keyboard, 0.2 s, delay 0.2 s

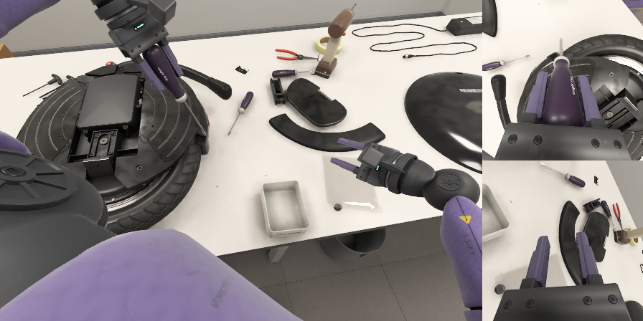R 201 399 279, -58 43 69, 29 -68 67, 30. L -127 268 344, 37 91 -19, -68 12 -72, 32. Camera 570, 0 84 54, 100 0 0

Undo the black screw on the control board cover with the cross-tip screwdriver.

L> a44 r5 w7 i6 e12 j5 x31
